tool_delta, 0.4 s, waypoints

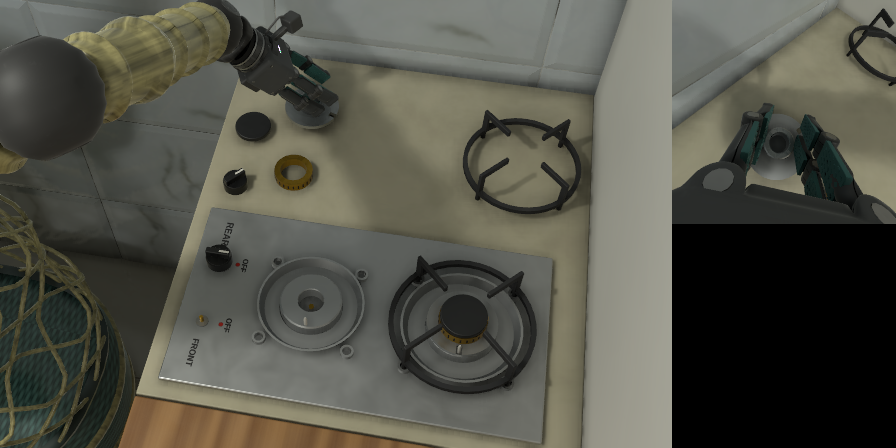R -36 1109 1004, 62 76 17, 27 0 -96, 38. Camera 1156, 0 83 56, 100 0 0

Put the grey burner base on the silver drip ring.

R513503483499500501490
